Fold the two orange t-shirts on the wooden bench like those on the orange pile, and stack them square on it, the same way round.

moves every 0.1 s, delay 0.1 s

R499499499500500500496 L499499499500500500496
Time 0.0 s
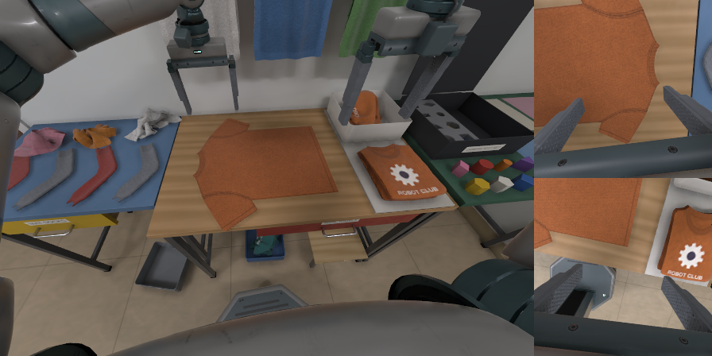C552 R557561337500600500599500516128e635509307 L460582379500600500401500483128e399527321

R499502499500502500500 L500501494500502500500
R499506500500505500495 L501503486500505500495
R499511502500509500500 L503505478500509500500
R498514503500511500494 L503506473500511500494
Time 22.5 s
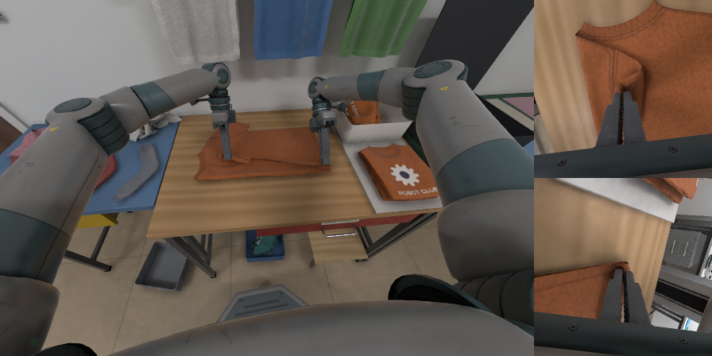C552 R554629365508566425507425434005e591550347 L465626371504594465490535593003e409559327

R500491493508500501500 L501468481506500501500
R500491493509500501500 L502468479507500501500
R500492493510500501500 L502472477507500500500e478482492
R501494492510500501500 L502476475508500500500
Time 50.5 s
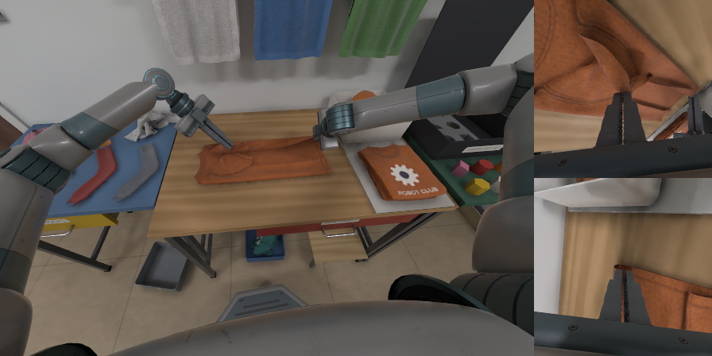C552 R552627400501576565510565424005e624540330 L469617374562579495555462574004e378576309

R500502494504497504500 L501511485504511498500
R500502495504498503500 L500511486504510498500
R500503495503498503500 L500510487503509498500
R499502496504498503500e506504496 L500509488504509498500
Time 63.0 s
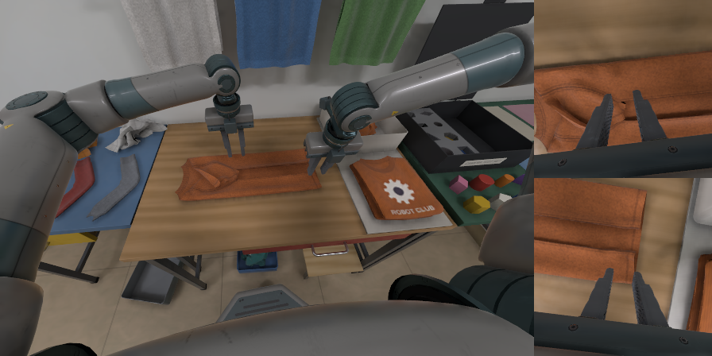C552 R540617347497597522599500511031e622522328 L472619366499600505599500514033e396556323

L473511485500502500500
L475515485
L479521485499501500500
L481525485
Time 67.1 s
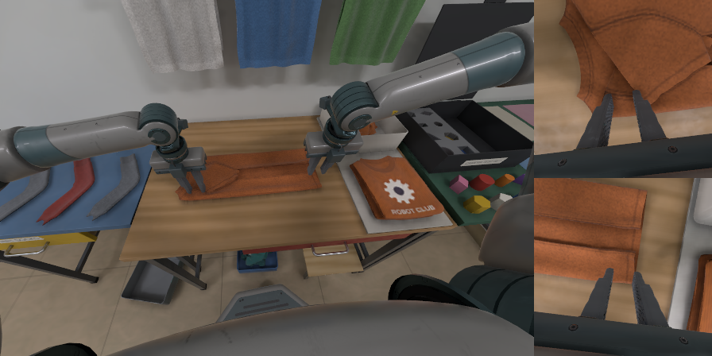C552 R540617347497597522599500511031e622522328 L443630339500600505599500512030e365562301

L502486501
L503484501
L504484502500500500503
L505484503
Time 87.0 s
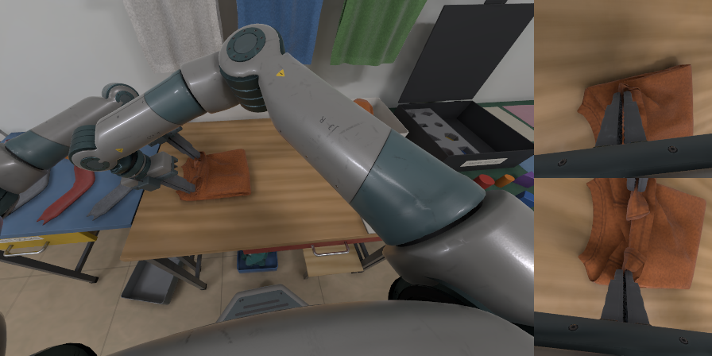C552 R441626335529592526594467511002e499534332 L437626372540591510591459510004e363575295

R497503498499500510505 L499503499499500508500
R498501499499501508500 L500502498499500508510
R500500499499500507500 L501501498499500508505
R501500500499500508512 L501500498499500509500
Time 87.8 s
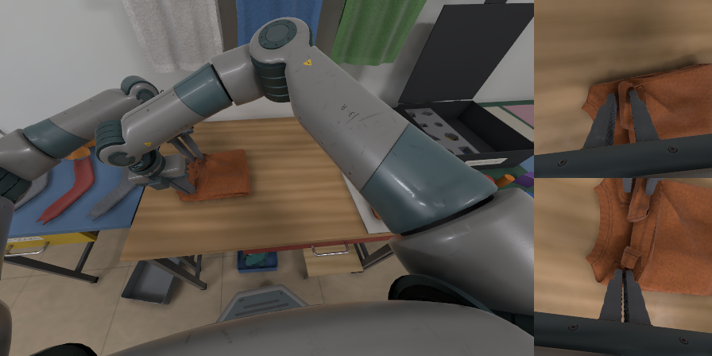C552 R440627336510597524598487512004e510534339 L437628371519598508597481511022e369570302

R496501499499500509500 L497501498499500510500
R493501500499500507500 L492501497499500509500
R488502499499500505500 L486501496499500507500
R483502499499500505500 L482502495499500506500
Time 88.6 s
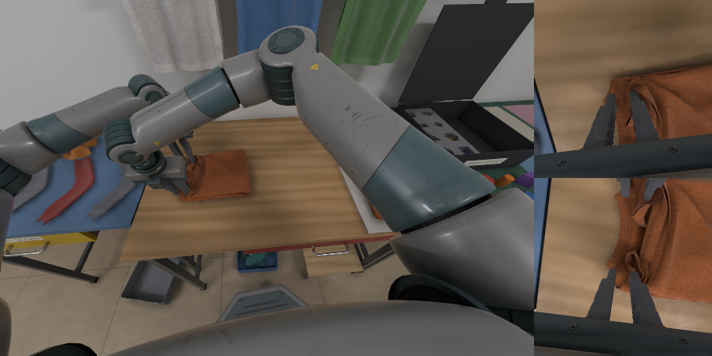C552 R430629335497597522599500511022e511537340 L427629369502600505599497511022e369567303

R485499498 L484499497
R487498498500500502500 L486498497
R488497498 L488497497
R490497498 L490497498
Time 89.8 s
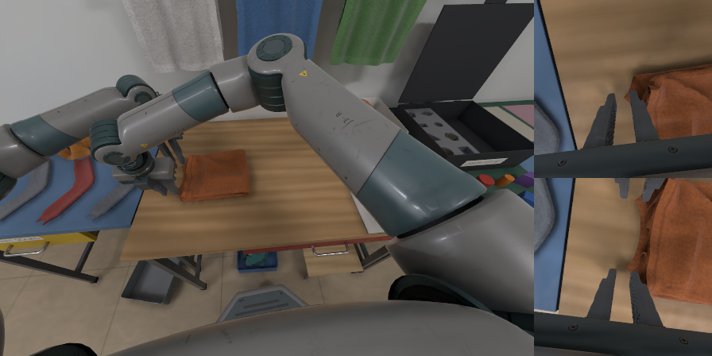C552 R424628335494597522599503511022e507539338 L420629368500600506599499511022e365567299

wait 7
R502495499 L501495499500500500496
R503491499500500500503 L501491499500500500492
R504487499 L502487499
R505485499 L502486499500500501495
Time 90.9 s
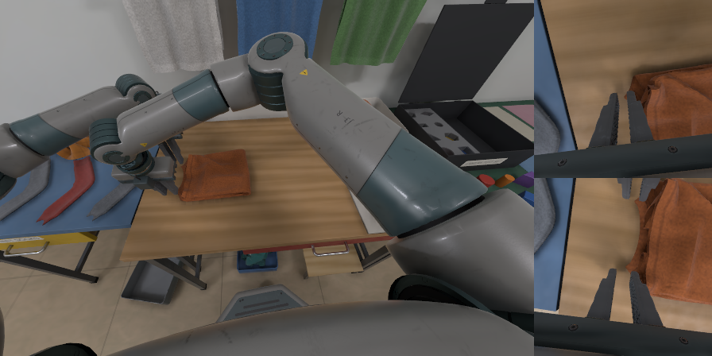C552 R424627335494597522599503511025e508537338 L420627368500600505599499511014e365566300

R506484499 L503486500e502490504
R508482499500500500503 L503486500
R509482499 L504487500500500500500
R510482498 L505489499500500500491
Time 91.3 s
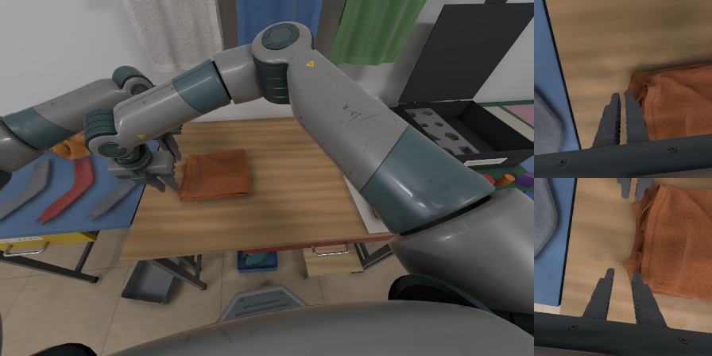C552 R426621335494597522599503511028e510533339 L420623368499600506599500511008e366562301

R512485498 L507492500
R513486499500500500503e510489503 L510495501500500500500
R516487499499500500500 L517497502
R517487499 L523498502
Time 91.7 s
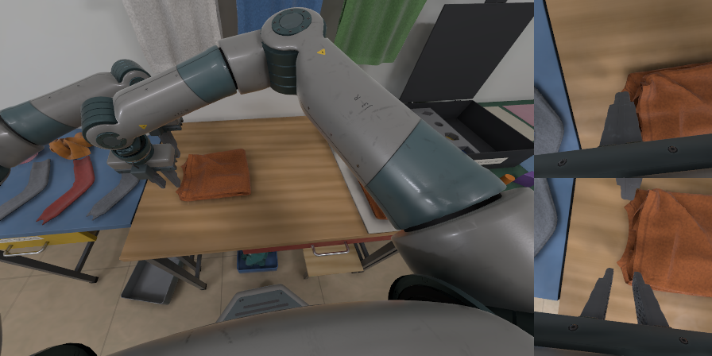C552 R430616334494597522599503512031e514529340 L423620369500600505599500511000e367561302

R520488499 L530499503
R522488499499500499503 L534500504
R525488500 L533500504
R528488500 L528502504
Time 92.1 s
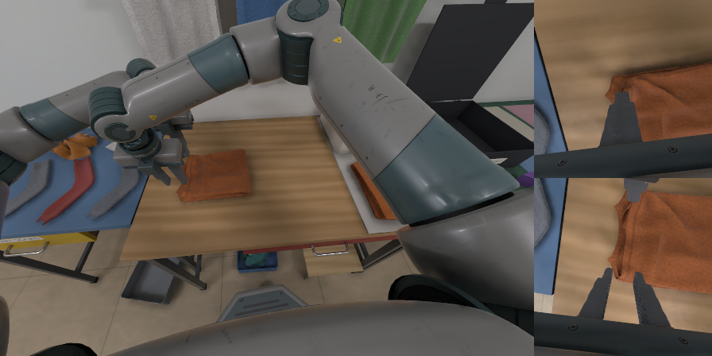C552 R437612334495598521599503512034e520526342 L434621370499600505599500511000e374562308

R530488500 L521509503
R532489500499500499500 L516517501
R534489501 L511521500
R537490502499500499503 L506520500
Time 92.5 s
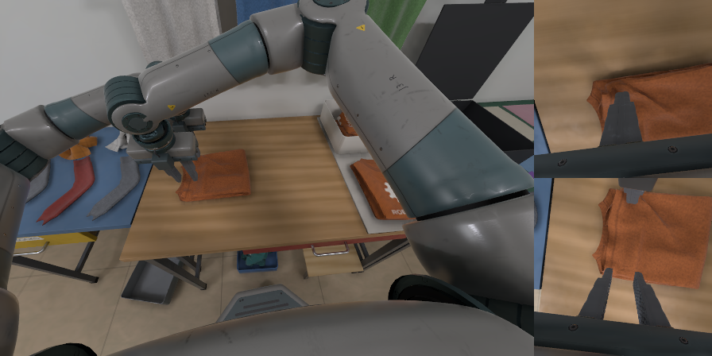C552 R446609335495598520599503512034e530523344 L439625371499600505599500511000e378565311

R539490501 L499514500
R541491501499500499500 L493507499
R543491501e539492505 L487503498
R544492502e541492504 L482501497
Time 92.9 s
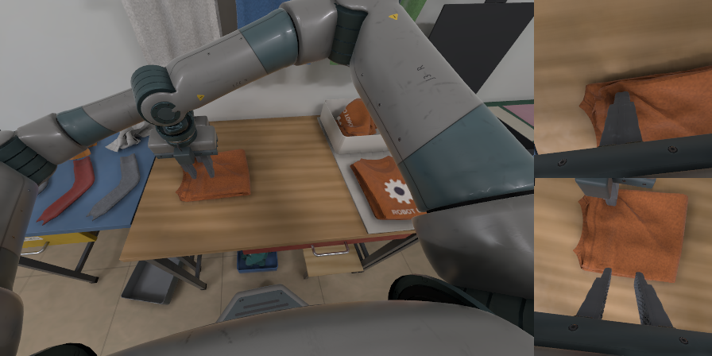C552 R459606335496598519599502512037e543520347 L439629371500600505599500511000e376567309

R545493502499500499500e543494503 L480501497
R545494502499500499504e544496502 L479500497
R546494502 L478500497
R546494503 L478499497
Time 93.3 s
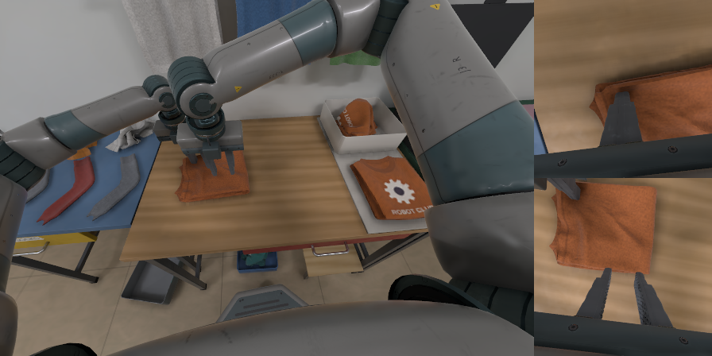C552 R474603336496598519599502512041e558517347 L431630371500600505599500511000e372567306

R546495502499500499500 L479499497
R545497502 L481499497
R543498502 L484499497
R541498503 L487498498
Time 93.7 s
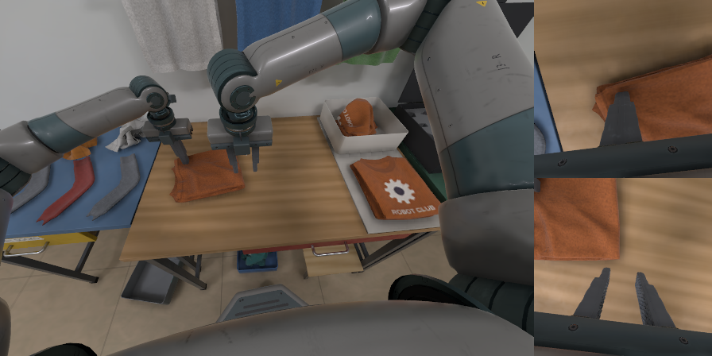C552 R491602338497598518599501512041e574518346 L423630370500600505599500511000e368567302

R539498502500500499503e539501493 L492495498
R537498502e537501492 L494492498
R533499501499500499500e533501492 L496490498
R529499501 L497490498
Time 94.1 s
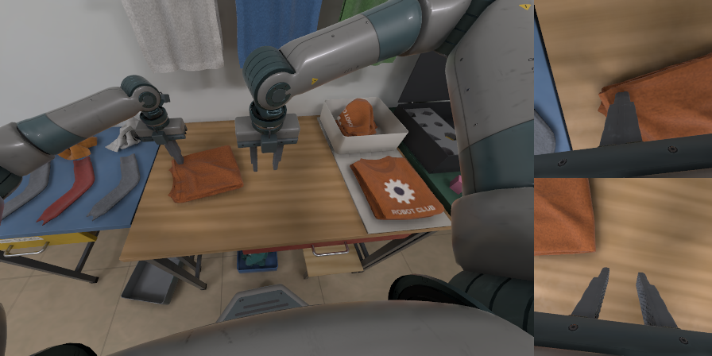C552 R504602339497598518599501512044e587518344 L421628369500600506599500511000e366566301

R519499501 L498493499
R510499500 L499496499
hold
hold
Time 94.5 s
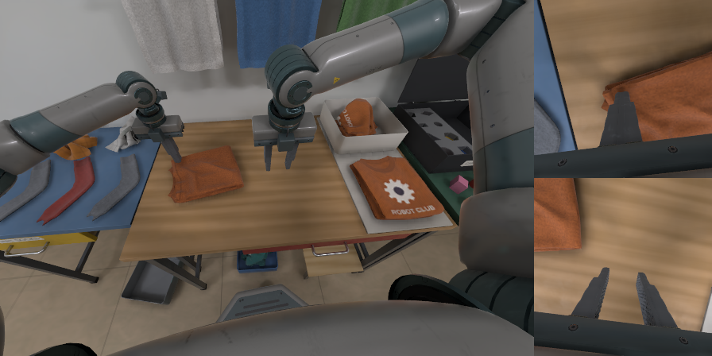C552 R509602339497599517599501512044e592519342 L420627369500600505599500511000e365565300

hold
hold
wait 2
R500500498499501500500
R499501495498502501500
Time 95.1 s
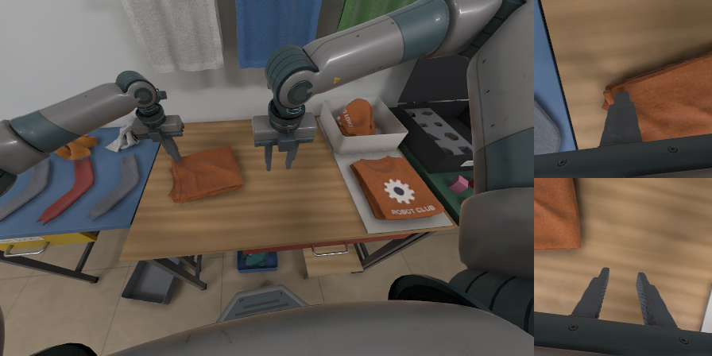C552 R509602339498599517599500512044e592518342 L420627369500600505599500511000e366565300

R498502491496503502500
R497503486493505503500e501503500
R496503482491506503500e502502500
R494503479489508504500e502503500
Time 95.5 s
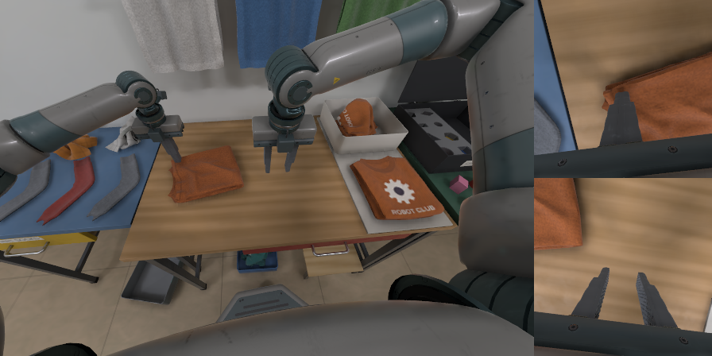C552 R508603336496599511600503508044e593519342 L420627369500600505599500511000e366565300

R492503475487509505500e504507501
R490503472484511506500e505509501
R488501469482513506500e506511502
R486499466480515507500e506510501
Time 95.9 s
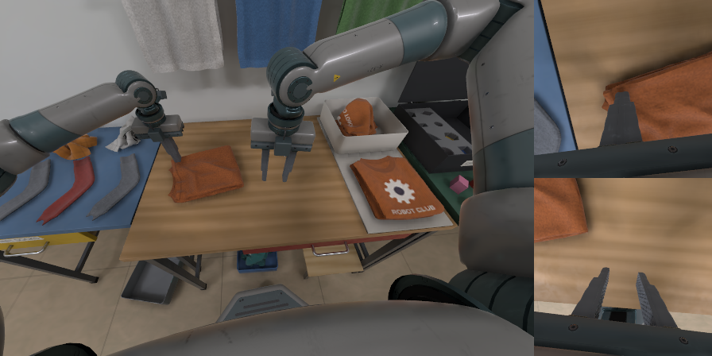C552 R504604326490599494599510493044e594521342 L420627369500600505599500511000e366565300

R483495464478517507500e506511501
R480491463476519507500e507511501
R478487463474521507500e507514501
R474482464472523507500e508513501
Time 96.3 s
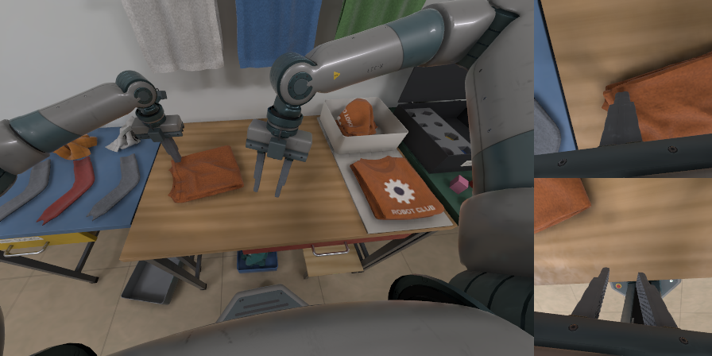C552 R499602316480594474595512472044e596524343 L420627369500600505599500511000e366565300

R472477467470525507500e509514500
R468472472468527506500e509514500
R466467478466529505500e510516500
R464463485464531505500e509518500
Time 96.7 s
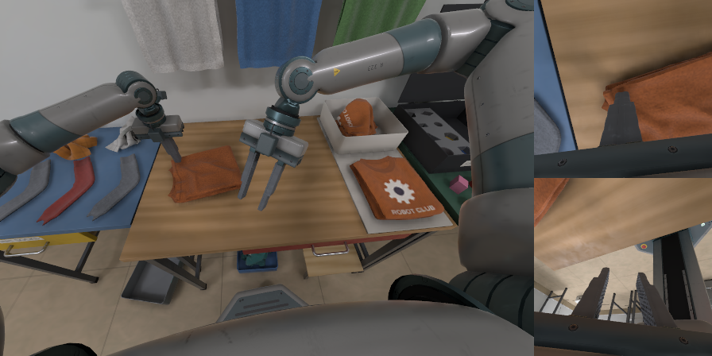C552 R489594305462578451581503442044e598527342 L420627369500600505599500511000e366565300

R462459494463532504500e511518500
R462457504461534503500e511518499
R462456515460535502500e510520499 L501499499
R464457527458536501500e511519498
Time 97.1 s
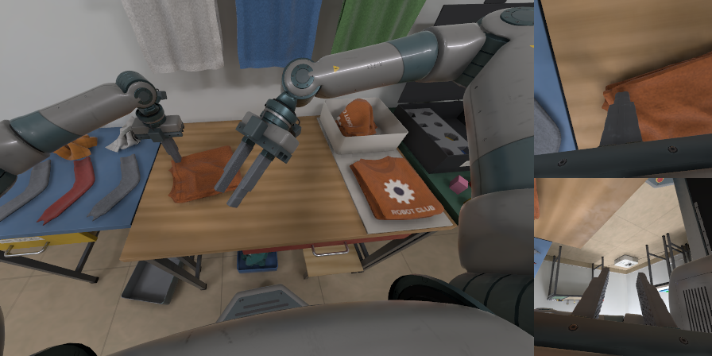C552 R474579304435548442549469419044e602532342 L420627369500600505599500511000e366565300

R466459538456536500500e512519498
R470464550454537499500e510521498
R475471561453537498500e510521498
R482480569452537497500e512521497
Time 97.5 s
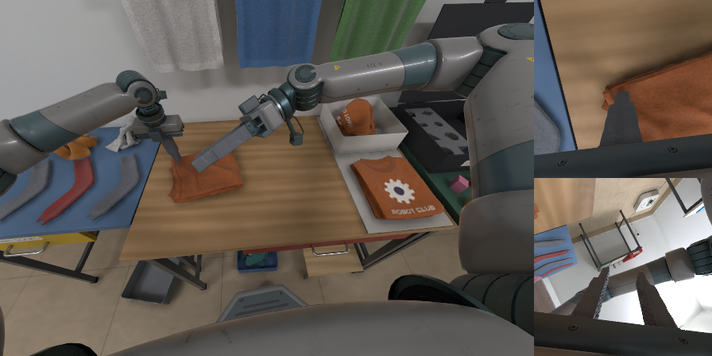C552 R464567317415525454518432429044e605538341 L420627369500600505599500511000e366565300

R488490576451537495500e510517497
R494500578449538494500e509518497
R498509578445538493500e506514498
R499517569442537492500
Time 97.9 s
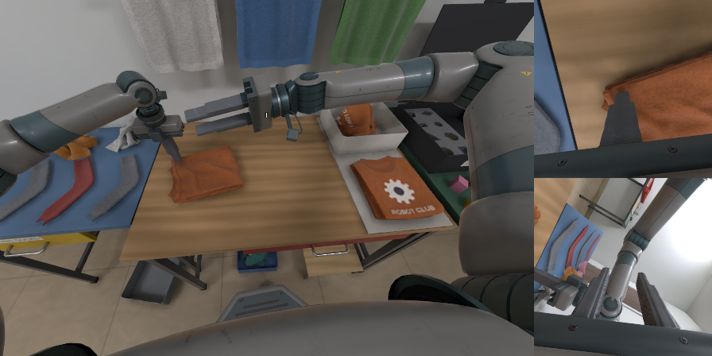C552 R459565347401512490489401488044e609543340 L420627369500600505599500511000e366565300

R499523555441535491500
R497526538443532491500e487497506
R496526524446529491500
R497527513450528492500e480489508
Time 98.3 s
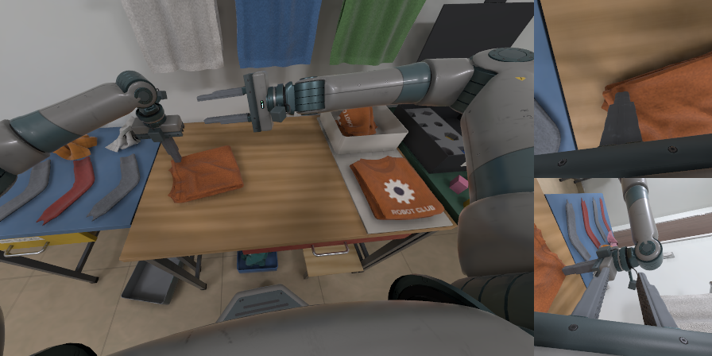C552 R459574363405525516489420558044e606543341 L420627369499600505599500511000e366565300

R500528507453527492500e482486507
R504530502456528491500e481488507
R509531498458528491500e481486506
R512531493460529490500e481486506
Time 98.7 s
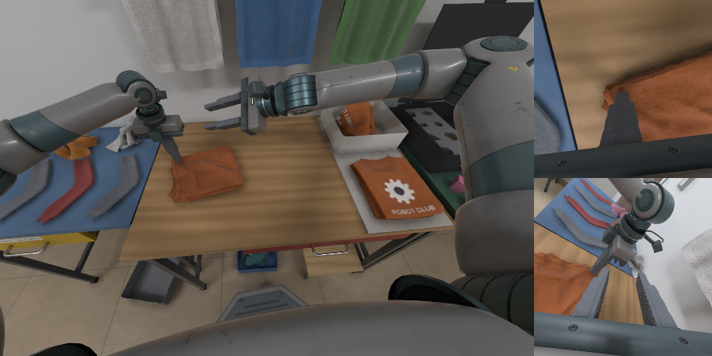C552 R460584365416547527509463592044e600539344 L420627369500600505599500511000e366565300

R516532490463530490500e481485505
R519531487465530490500e481487505
R522530485468530489500e482485504
R524527483471529489500e482488504
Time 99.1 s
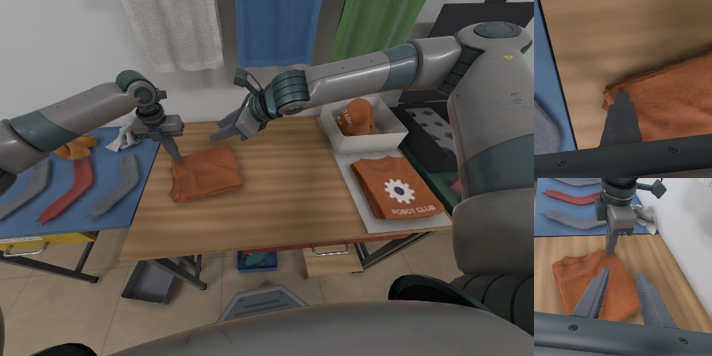C552 R465594362430565529536497593044e595534345 L420627369500600505599500511000e366565300

R527525481474529488500e483487503
R528522480477528488500
R530519480480527487500
R530517479483526487500
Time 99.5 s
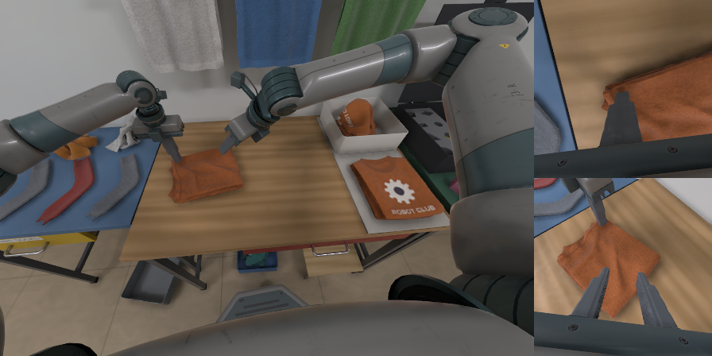C552 R475603355453584526570517570044e590530346 L420627369500600505599500511000e366565301

R530513480485525488500
R529511480487524488500
R528509482489522489500
R527507483491520489500
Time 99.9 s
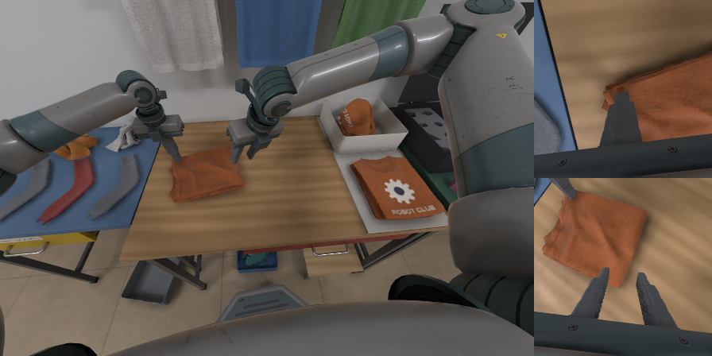C552 R485608349473594523589515544044e585526347 L420627369500600505599500511000e366565301

R526504484493518490500
R523502485494516490500e491497502
R521501487495514491500
R518501489496512492500
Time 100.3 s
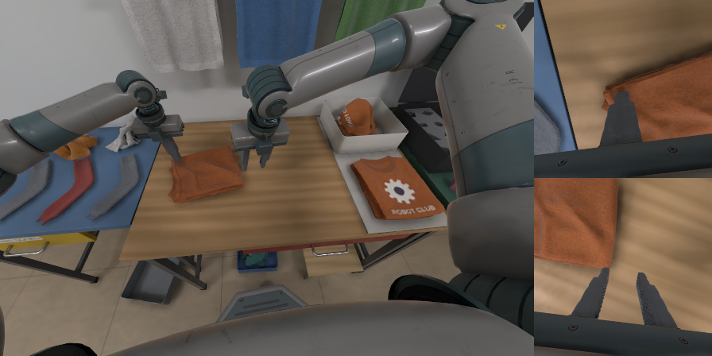C552 R493609344488597519597507524044e582525347 L420627369500600505599500511000e366565301

R516500490498510494500
R513500492498508495500
R510499494499506496500
R506499496
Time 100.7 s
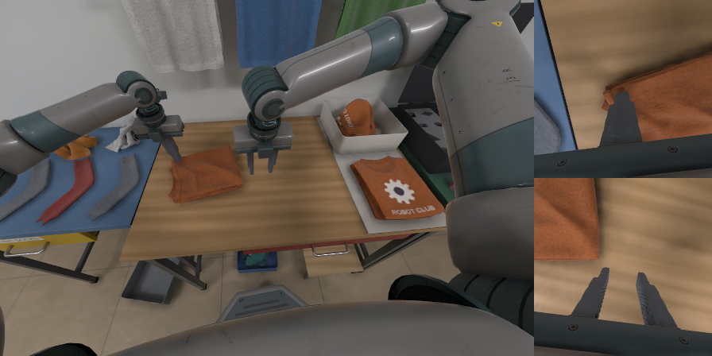C552 R497610341496598518599502514044e581523347 L420627369500600505599500511000e366565301

hold
hold
R501499499
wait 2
L501494499500500500510
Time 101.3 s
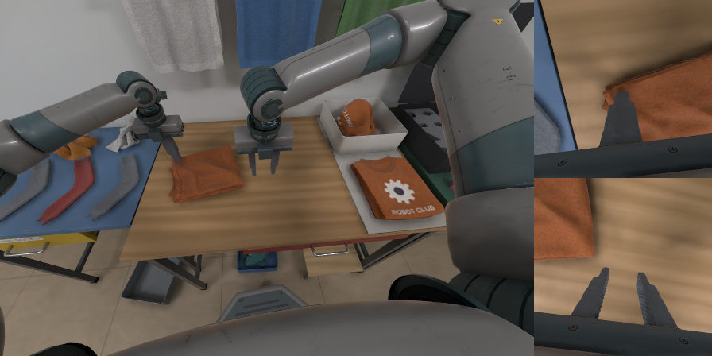C552 R498610341498598517599500512044e580523347 L420627369500600505599500511000e366565300

L501489499
L502483500
L504481500500500500508
L506481501
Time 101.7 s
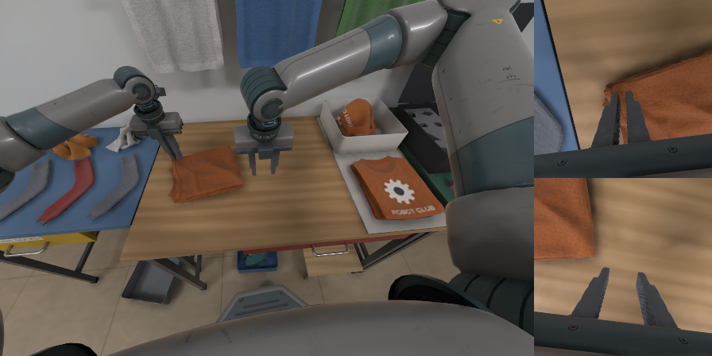C552 R498610341498598517599500512044e580523347 L420623369500600505599500511018e366563301

L507483501500500500505
L511487502500498500500
L516491504500496500505
R498500501500498500500 L527495506501494500500
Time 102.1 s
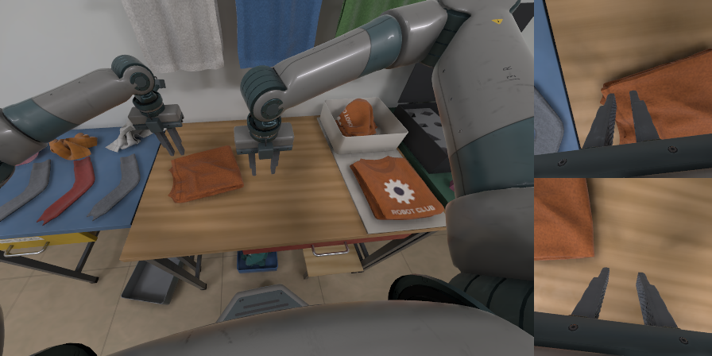C552 R498610341498598517599500512044e580523347 L424618370500600505599500513028e368561303

R493501503500496500500 L537496509501494501505e526497523
R484504507500494500500 L548497511501493501500e534498528
R476506510500492500500 L555497513500493500505e540496531
R469509513500492500500 L558498514500492500500e545501531
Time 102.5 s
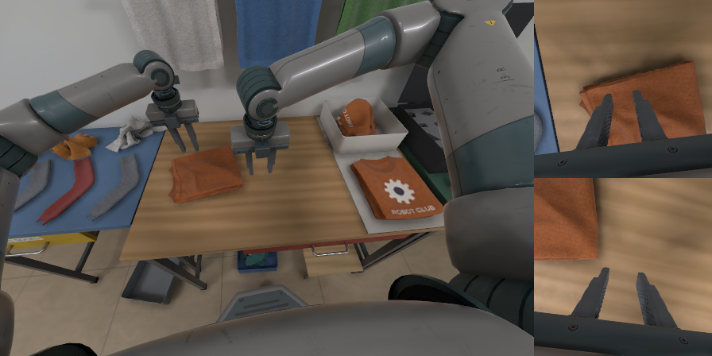C552 R492611344497599517598500519044e576524348 L441617375499600506597500522038e378560312

R465511514500492500500 L556498514501492500505e545499529
R465513514500492500500 L550498512501493500500
R467514512501492501500 L542499510501493500500
R474513508501493501500 L531500507501495500500
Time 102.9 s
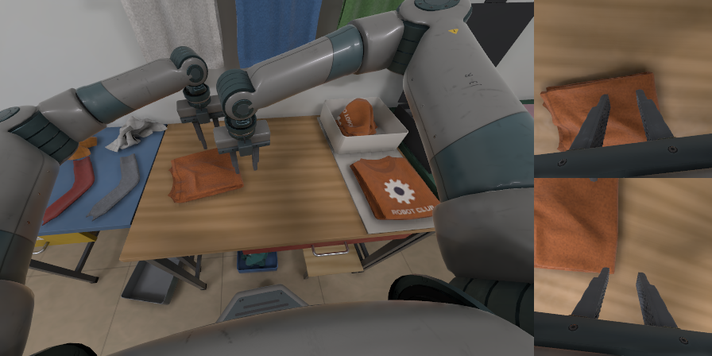C552 R482615348496599516596500527044e566528350 L456617379498600506595500530043e392559321

R480512503501494501500 L522503506
R487512500 L515508504
R491512498 L511511503
R495512498 L508513502
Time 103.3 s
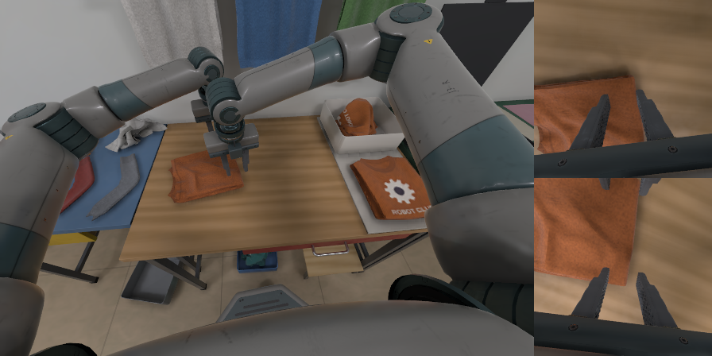C552 R476620349494599516595500532044e561532351 L462619381498600506595500532043e398561323

R497510498 L505512501
R498507498500500500500 L503508500
hold
hold
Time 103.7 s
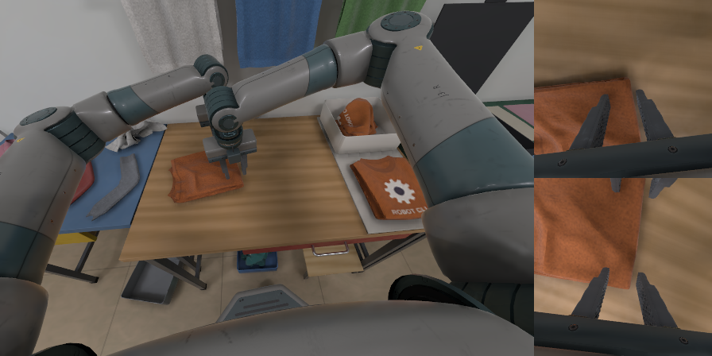C552 R475623349494598516595500532044e559534351 L464623381498600506595500532043e399563323

L501499499500499500500
hold
R501499499
hold
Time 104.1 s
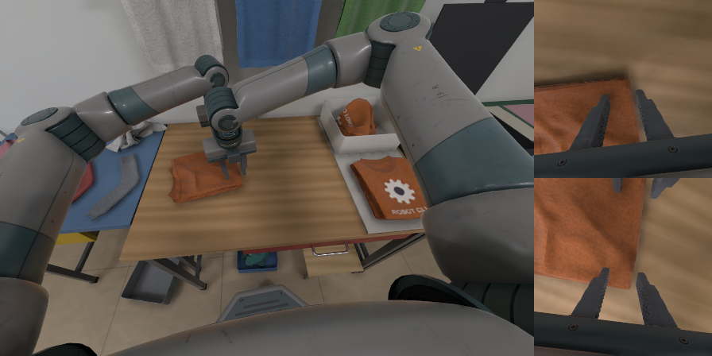C552 R475623349494599516595500532044e560534351 L464623381498600506594500533043e400563324

R502501499 L501501499
R503503499 L502503499
R504507498 L503507500
R503509498 L503509500
R502511498 L502511500
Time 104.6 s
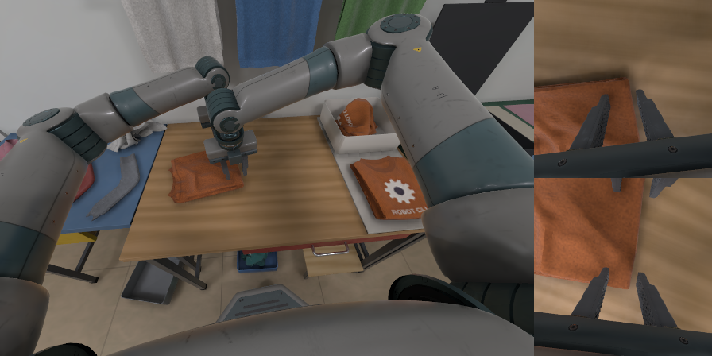C552 R476625348494599516595500532044e560535351 L465625381498600506594500533043e400564324

R501512498 L501512499
R500512498 L500512499
R500510499 L500511499
R500506499 L500507499
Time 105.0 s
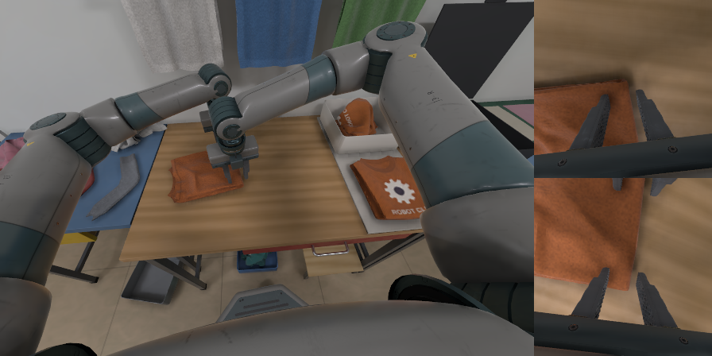C552 R476629348494599516595500532044e560538352 L465629381498600506594500533043e401566323

hold
hold
hold
hold
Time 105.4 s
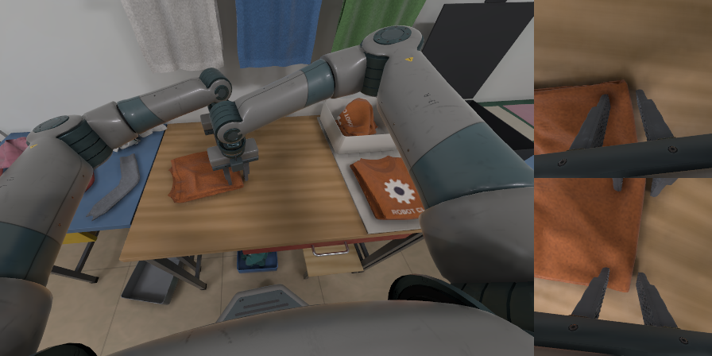C552 R476630348494598516595500532044e560539352 L465630381498600506594500533043e401567323

hold
R500500500
R500501500 L500501499
R501503499
R501503499 L500502499
R501504499 L500501499
R500503499 L501502499
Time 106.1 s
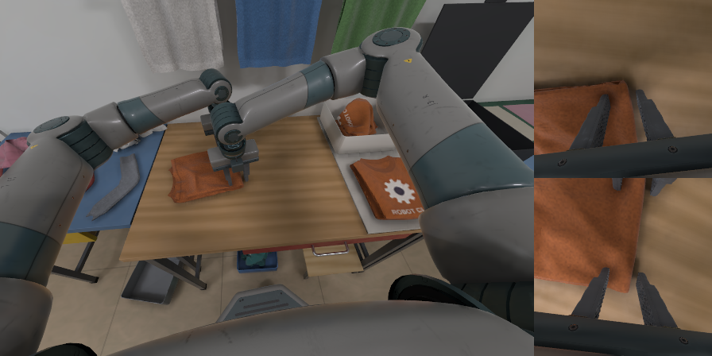C552 R476631348494598516595500532044e560540352 L465631381498600506594500533043e400567323

R500504499 L501503499
R500503499 L500503499
hold
R499501499 L499501499
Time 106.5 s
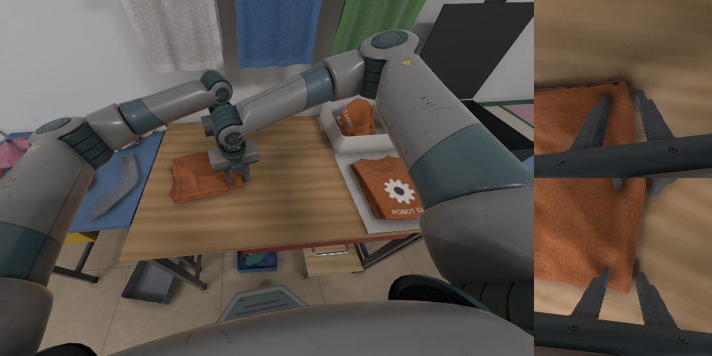C552 R476632348494598516595500532044e560541352 L465632382498600506594500533043e401568323

R498501499500500500495 L498502498500500500497
R498502499
R498502498500500500493 L497502498500500500495
R498502498
R498502498500500499494 L498502498500500500495
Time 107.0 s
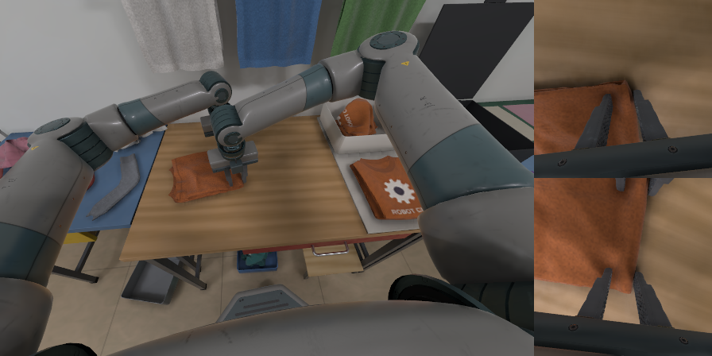C552 R475632348494598516595501532036e559541352 L464632381497600507594500533035e400568323

L498502498
R498502499500499499496 L498503498500500500495
R498502499 L497503498
R498502498501500500495 L498503498500501499496
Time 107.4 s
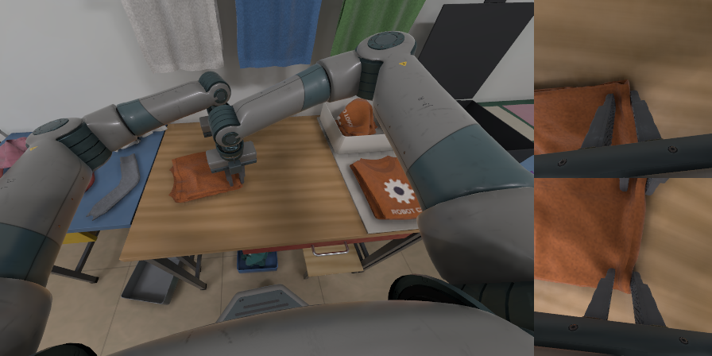C552 R474632348494599516594500533026e558541352 L463632381497600507594501533025e399568323

R498502498 L497503498
R498503498500500500495 L498503498500500500494
L497503498
R498502498500500499494 L497503498500500500494
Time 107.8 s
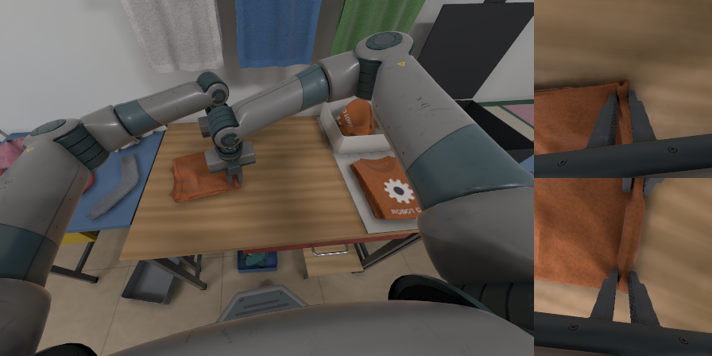C552 R474632348494598517595500533018e557541352 L462632381498600507595500533017e398568323

R497502498 L496503497
R496502497500500500493 L496503497500500500493
R497503498500500500493 L496503498500500500493
L498503499500499500495
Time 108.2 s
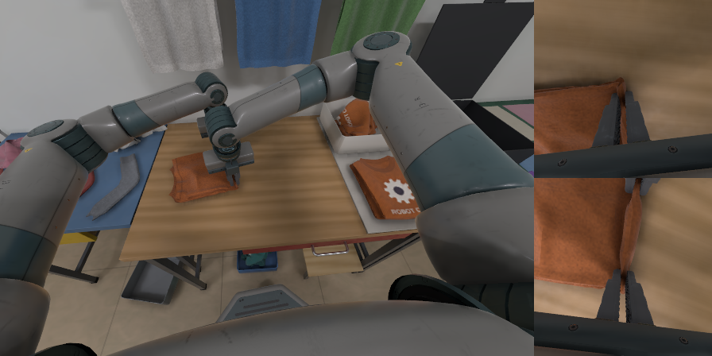C552 R473632347494598517595500532009e556541352 L461632381498600507595500532009e397568322

hold
R500502499
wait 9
L499504499
hold
R500503498 L499503499
hold
hold
R500502499
